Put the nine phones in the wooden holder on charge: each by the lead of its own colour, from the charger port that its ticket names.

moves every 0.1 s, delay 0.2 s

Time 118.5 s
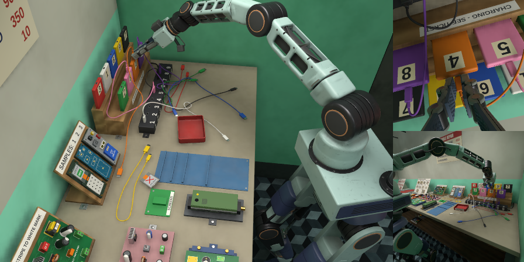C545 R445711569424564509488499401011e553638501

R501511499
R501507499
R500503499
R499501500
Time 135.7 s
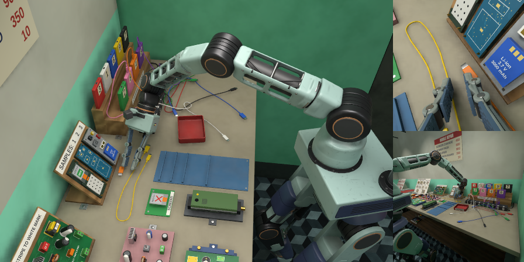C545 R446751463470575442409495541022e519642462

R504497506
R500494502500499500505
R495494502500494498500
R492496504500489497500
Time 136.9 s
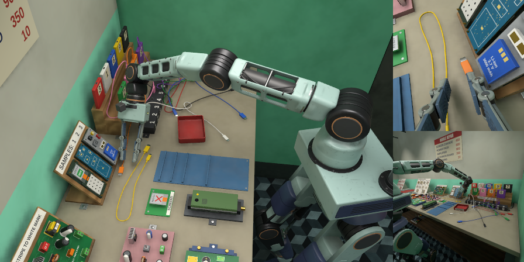C545 R444748469487577437402500521031e519658467

hold
R500499511508498500495
R500498520515495499492
R499497518517494498500
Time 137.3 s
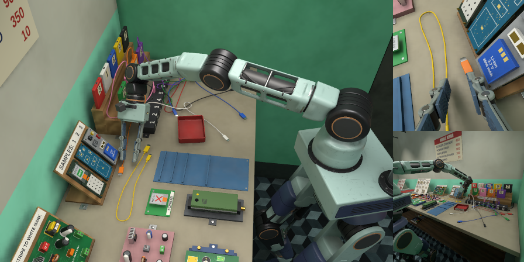C545 R444749470487577438402501521031e519658467

R498499514516495498497
R497499511515495499500
R496499512515495499500
R492501515516495498500
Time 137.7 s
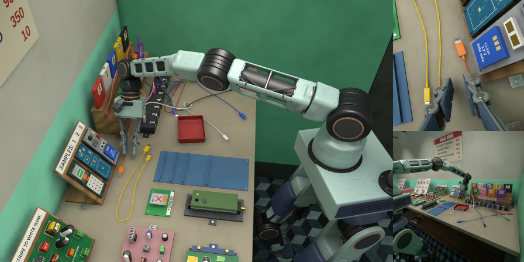C545 R444748477494590457401499513021e517654462

R487505516516495498500
R489511511510497499500
R494515505
R498511503
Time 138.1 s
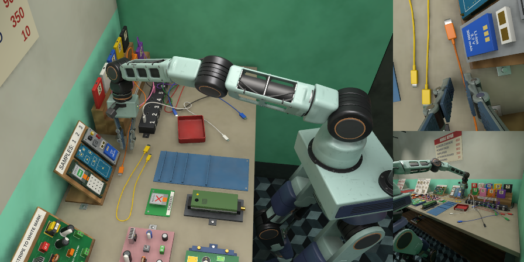C545 R441749483498597476400500506021e515656457

hold
hold
hold
hold
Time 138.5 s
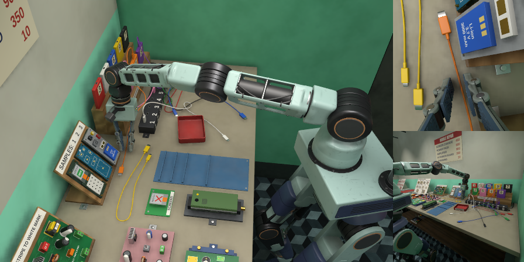C545 R439753484498598479400500506021e515662458

R500500500500500500479
hold
R500500500
hold
hold
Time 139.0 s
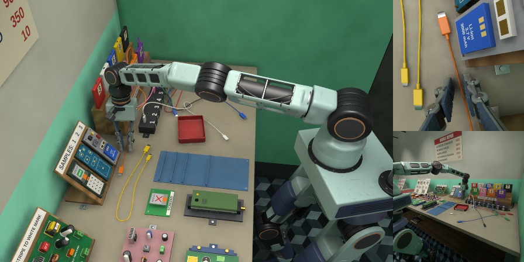C545 R439753484498598479400499506014e515661458

hold
R501499500
R505495503500499500500
R511491507500498500500
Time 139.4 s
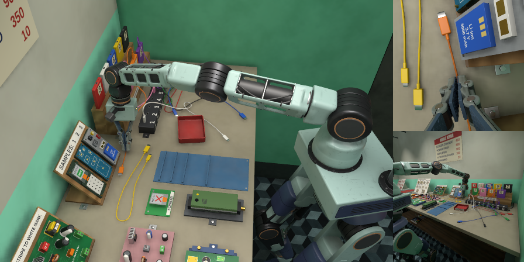C545 R439753484498598479400499506002e515661458

R516492511500498500500
R518497513500497500500
R517503512500497499500
R514507510
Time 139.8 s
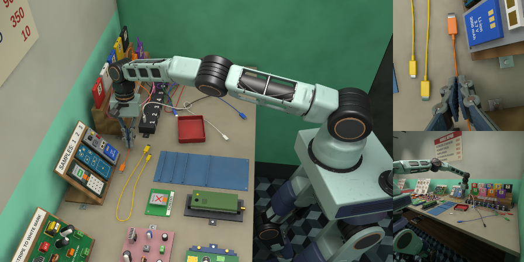C545 R443750487498598479400499503002e515654457

R508506506
R503502502500499500500
hold
hold
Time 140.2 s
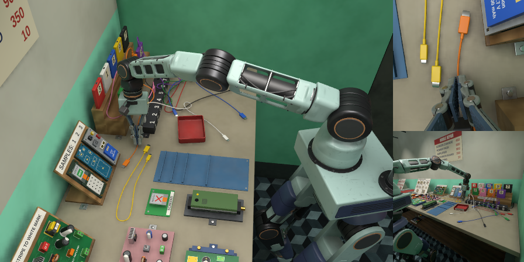C545 R449752491499598479400500501002e516651458

R502498503500497500500
R505497505500494500500
R507499506500492500500
R507502506500492500500
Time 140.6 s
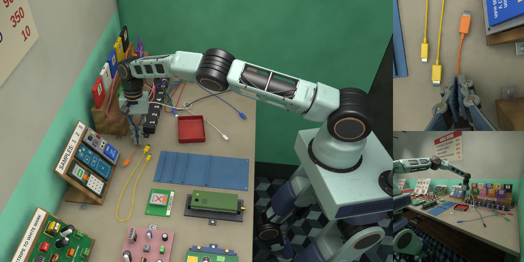C545 R450752491500598479400500498002e516651458

R504502504500495500500
R501501502
R500500500
hold
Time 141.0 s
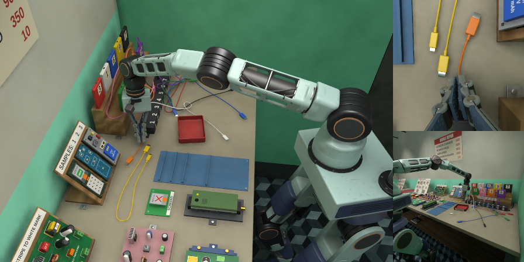C545 R452752493502598479401499488002e517651459

R500500500500500500511
hold
hold
hold
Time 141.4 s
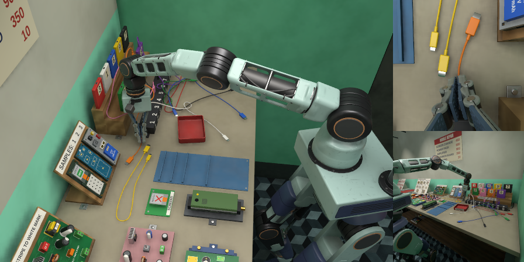C545 R452752493502598479401499488002e517651460

R500498499
R499490498499503500500
R499482495497506501507e501487496
R498478489494513501500
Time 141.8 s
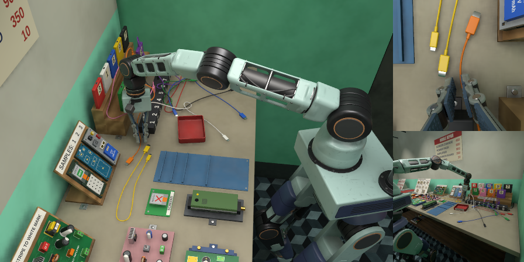C545 R452752493502598479401499488013e517651459

R497478483491520501509
R496475481487522500500
R495473481484522500505
R492484478482520502500
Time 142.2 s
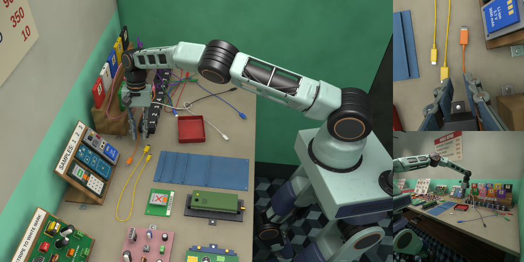C545 R451743489496596471400498507026e518643458

R489499473482518505500
R489515475484515506500
R492524479486511506500
R496527488492506504500
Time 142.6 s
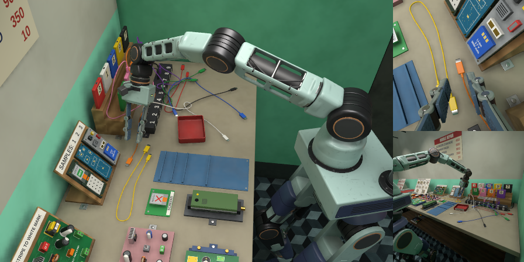C545 R448737479481586452407500536031e521638461

R498524495496503502500
R499513499
hold
hold
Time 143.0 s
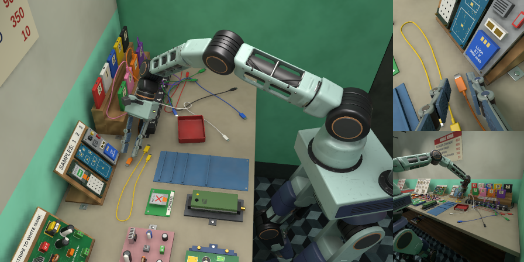C545 R445747473470577443412500547031e521643465

hold
R500501500501499500497
R499502499501495500500
R499503497500490500496
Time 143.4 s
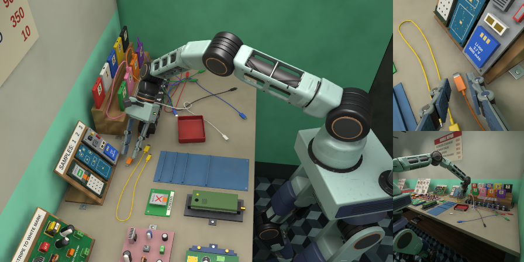C545 R445748473470577443412500547031e521644466

R498505497500488499500
R498505498500489500500
R499505498500493500500
R500505499
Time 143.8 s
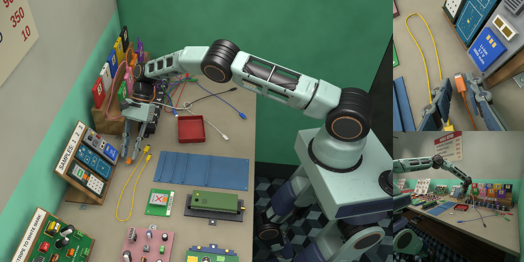C545 R444749472479577440406500534026e520650467

R500505500
R500506500
R500506500
R500506500
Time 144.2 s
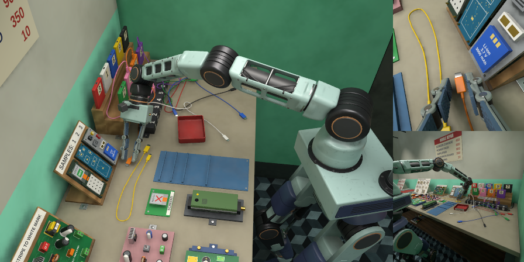C545 R444751472481577439405500530026e519656468

R500506501
R500500500
hold
hold
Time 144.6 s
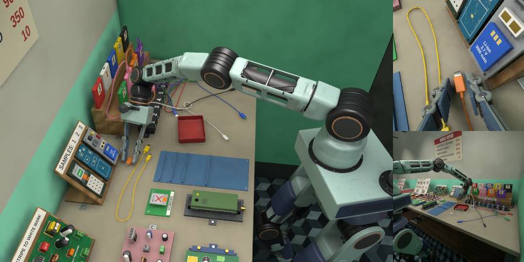C545 R444753472481577439405500530026e519657468

hold
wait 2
R500501501
R500502501499500500474
hold
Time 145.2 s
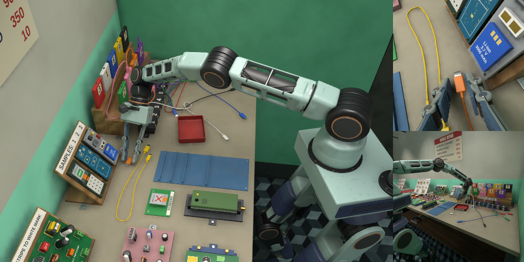C545 R444753472481577439405500530026e519657468

hold
hold
hold
hold
